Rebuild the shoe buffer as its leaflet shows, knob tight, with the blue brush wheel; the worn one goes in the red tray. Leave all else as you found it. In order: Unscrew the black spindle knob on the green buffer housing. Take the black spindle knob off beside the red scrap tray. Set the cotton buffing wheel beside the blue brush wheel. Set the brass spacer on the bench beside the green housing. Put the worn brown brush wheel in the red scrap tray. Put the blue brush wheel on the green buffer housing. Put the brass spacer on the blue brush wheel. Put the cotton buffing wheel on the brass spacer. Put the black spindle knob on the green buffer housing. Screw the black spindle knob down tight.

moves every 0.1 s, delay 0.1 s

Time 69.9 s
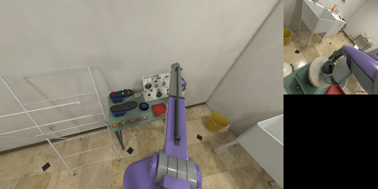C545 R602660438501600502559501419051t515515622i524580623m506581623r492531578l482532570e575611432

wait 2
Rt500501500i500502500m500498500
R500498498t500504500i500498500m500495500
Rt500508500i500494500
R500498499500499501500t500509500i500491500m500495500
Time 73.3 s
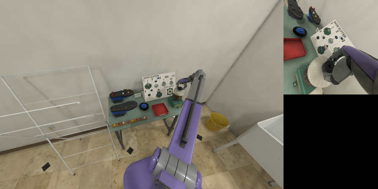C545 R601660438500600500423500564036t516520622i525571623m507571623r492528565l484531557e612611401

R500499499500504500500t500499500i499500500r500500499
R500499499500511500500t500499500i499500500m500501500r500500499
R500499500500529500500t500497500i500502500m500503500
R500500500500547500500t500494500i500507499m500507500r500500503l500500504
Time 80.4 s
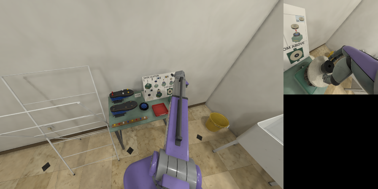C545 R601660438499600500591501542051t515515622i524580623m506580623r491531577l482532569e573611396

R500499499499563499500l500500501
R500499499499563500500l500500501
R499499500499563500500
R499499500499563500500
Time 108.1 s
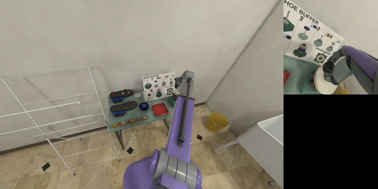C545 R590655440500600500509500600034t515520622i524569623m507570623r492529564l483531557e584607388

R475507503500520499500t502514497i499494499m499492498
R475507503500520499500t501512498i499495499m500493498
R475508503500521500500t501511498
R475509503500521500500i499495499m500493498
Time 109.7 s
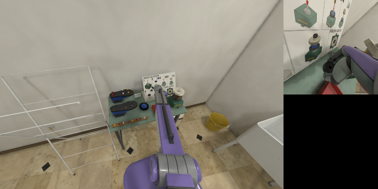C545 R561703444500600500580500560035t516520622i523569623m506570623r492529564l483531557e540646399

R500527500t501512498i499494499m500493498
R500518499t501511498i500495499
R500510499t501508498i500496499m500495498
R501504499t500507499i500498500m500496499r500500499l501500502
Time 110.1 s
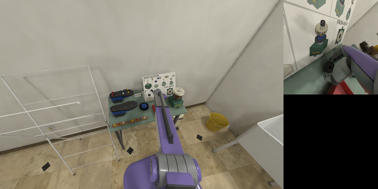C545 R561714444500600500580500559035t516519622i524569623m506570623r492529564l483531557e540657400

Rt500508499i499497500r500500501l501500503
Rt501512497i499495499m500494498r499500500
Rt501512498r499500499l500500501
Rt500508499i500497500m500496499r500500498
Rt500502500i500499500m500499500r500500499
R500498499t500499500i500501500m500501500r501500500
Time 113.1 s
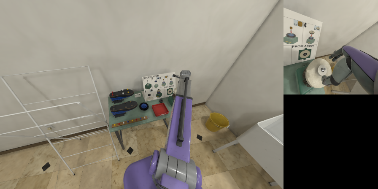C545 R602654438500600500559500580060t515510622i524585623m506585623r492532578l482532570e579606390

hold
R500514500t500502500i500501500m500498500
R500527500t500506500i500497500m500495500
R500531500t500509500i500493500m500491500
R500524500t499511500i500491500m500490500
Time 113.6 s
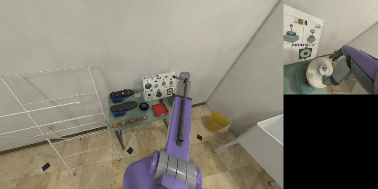C545 R602659438500600500559500581057t516512622i524585623m506583623r492532578l482532570e579611390

R500514499i500492500m500489500
R500505499t500502500i500493500m500494500
R500501499t500492500i500493500m500496500
Rt501499499i500494499m500498499l501500500
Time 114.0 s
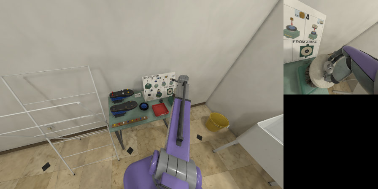C545 R601666438500600500559500580038t515520623i524575623m506571623r492532578l482532570e579616390

Rt502519494i499486497m500489496r500499497l501500498
R500498499t503536488i498480495m500482493r500499496l502499496
R500492499t504538484i497479494m499480491r500499496
R500484499t504537485i497479494m499481492r500499496l502499496
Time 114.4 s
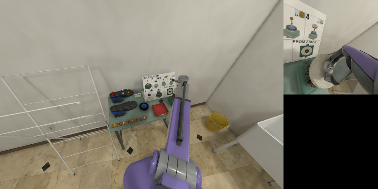C545 R602666438500600500559500580032t515520621i524568623m506567622r492531576l482532568e579616390

R499476500i497478494m499480492r500499496l501499496
R499471500t503532488i498480494m500482493r500499496l501499496
R500469499t503526491i498484496m501486495r500499496l501500496
R500469499t502519495i498488498m501490497r500499496l501500496
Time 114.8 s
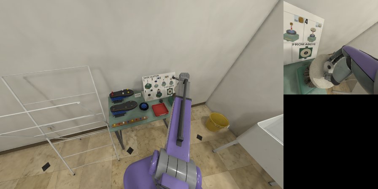C545 R601658438500600500559500580031t515521622i524567623m505566622r492530572l483530563e579610390

R500473499t501514497i499491499m501493498r500499496
R500479500t500510498i499493499m500495499r500499496l500500498
R500487499t500508499i499495499m500496499r500500496l500501498
Rt500506499i499496499m500497499l500501500
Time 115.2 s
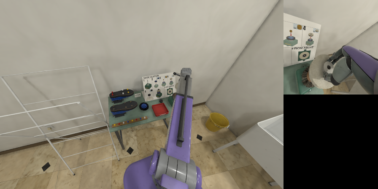C545 R601648438500600500559500580033t515519622i524567623m506566623r492529567l483530559e579601390

Rt501505499i500497499m500498499r499501499l501501502
Rt501504499i500498499r499501502l501500504
Rt501508499i499496500m500497499
R496495500t501514497i499493499m500494498r500500499
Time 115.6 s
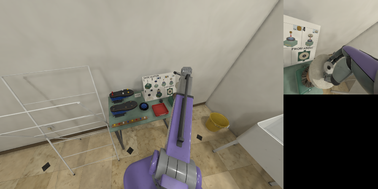C545 R601647438500600500559500580034t515518622i524567623m506566623r492530567l483531559e579600390

R491488500t502520495i498490498m500491497l501500500
R482486501500499500500r500500496l500500499
R475490502500498500500t501515497i499491498m500493497l500500498
R466496503500497500500t501513497i499492498r500500496
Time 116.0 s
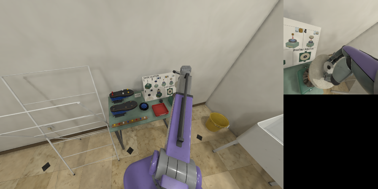C545 R599644439500600500559500581032t515519622i524567623m506566623r492530568l483531560e577598390

R460500503500497500500t501512498i499493499m500494498l501500499
R452502504500497500500
R446504505500497501500t501514497i499492498
R440505505500496501500t501513497i499493498
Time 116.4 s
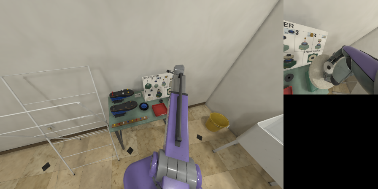C545 R583643440500600500556500583033t515519622i524567623m507566623r492529565l483531557e565598391

R438505505500496501500t501511498i499494499
R438504505500496500500t501512498i499494499
R438504505500496500500t502515497i499492499m499493498
R438505505500496500500t501514497
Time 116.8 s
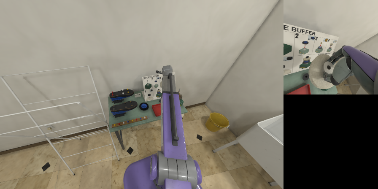C545 R560646442500600500552500586033t515519622i524567623m507566623r492529564l483531557e546600392

R438505506500495501500t501513497i499493498m499494498
R439507506500495501500t501511498i499494498m500495498
R439509505500496501500t501509499i499495499m500496499
R441515505500496501500t501511498i499494499m500496498
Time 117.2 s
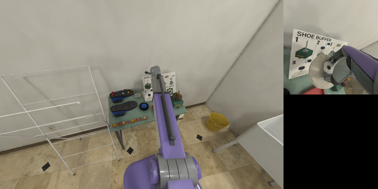C545 R536648445501600500547500588033t516519622i524567623m506566623r492529564l483531557e527602394

R443520505500496501500t501516497i499492499m500493498
R447528505500496501500t501515496
R452535504500497500500t501514497m500494498
R459543503500497500500t500511498i499493499m500495498
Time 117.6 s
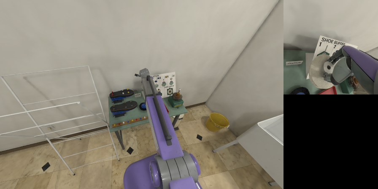C545 R513656447500600500542500591033t516519622i524567623m506566623r492529564l483531557e509608396

R466549502t500509498i499494498m500496498
R474554501500498501500t500507499i499495499
R481557501t500506499i500496499m500497499l501500502
R488557501t501510498i500495499m500496499r499500499
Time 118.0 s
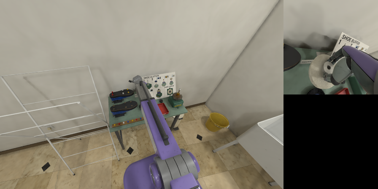C545 R499675448501600499540500592033t515518622i524567623m506566623r492529564l483531557e498624397

R494556500501499501500t501515497i499492499m500494498
R498550499t501516496i499492498m500493497l501500500
R500541499t501517496i499490498m500491497r500500498
R501530499500500500500t501515497i499491498m500492498
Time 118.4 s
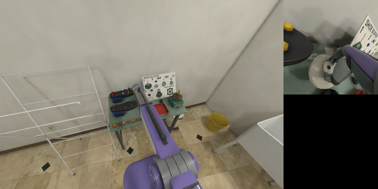C545 R495698449500600500538500592033t515519622i524567623m506566623r492529565l483530558e495643398

R501520499
R501511499t501514498l500501500
Rt501513498i498492499m499493498
Rt501511498i499493499m499494498
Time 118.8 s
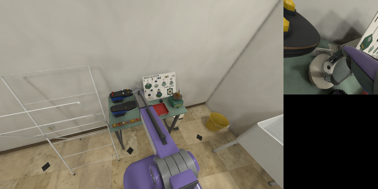C545 R495707449500600500538500592033t515518622i524566623m507565623r492529564l483531557e495652398

Rt501510498i499494499m500495498l501500501
Rt501508499i499495499m500496499r499500500l501500502
Rt501505499i499497499m500498499r500500501
Rt500502500i500499500m500499500r500501500l500500501
R501499499t499500500i501500500m499500500r500500499l500500499
Rt500499500i500501500m500501500
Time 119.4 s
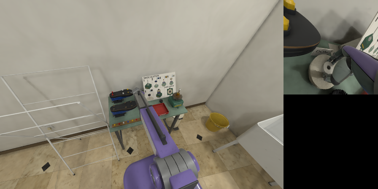C545 R495707449500600500538500592035t515517622i524567623m506566623r492530565l482531558e495652398

R501496499
R501487500t500499500i500501500m500501500
R501476500t500497500i500503500m500503500
R504462499t500495500i500508500m500508500r500500503l500500504
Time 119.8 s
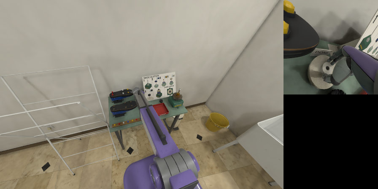C545 R495705449500600500538500592037t515516622i524568623m506567623r492529564l482531556e495650398

R508451498t500493500i499512500m500513500r500501507l500501505
R516445498500501500500i499511500m500512500r499500506l500501509
R525446497500502500500t500498499r499500503l500501509
R536452496500503500500t500501499r499501507l501500506
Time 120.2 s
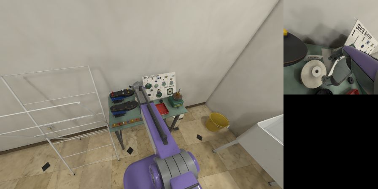C545 R499686448500600500539500592057t515509622i524581623m506580623r492530571l482532563e498636397

R545459495500503500500t500502500r500502506l501500504
R553469494500503500500t500503500r500501503l501501504
R558476494500504500500r500501502
R560482494500504500500l500501502
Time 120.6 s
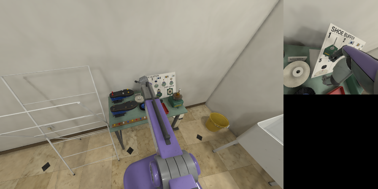C545 R517672447500600500543500590055t515512622i523582623m506582623r492531577l482532569e511622395

R560485493500504499500
R561486493500504499500
R561486493500504499500
R561487494500504500500l500500501
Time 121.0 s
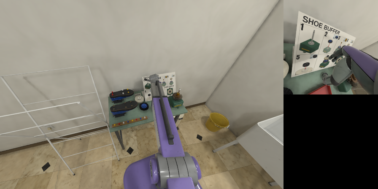C545 R540666444500600500547500588055t515513622i523582623m506582623r491532578l482532570e529617393

R560487493500504500500
R561486493500504499500
R560486493500504499500
R560487494500504499500
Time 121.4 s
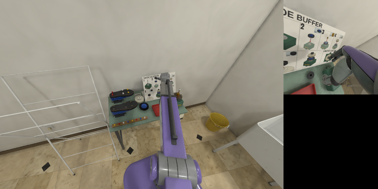C545 R563661442500600500552500586055t515513622i523582623m506582623r491532578l482532570e547613391

R560487494500504500500
R559487493500504500500
R556487493500504499500
R548489494500504499500
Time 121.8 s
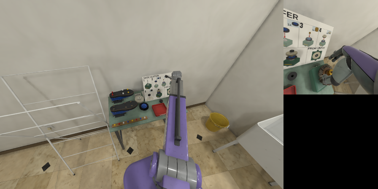C545 R584657440499600500556501583055t515513622i523582623m506582623r491532578l482532570e566609391

R539493496500503499500
R526504497
R516516498
R507529498500501500500
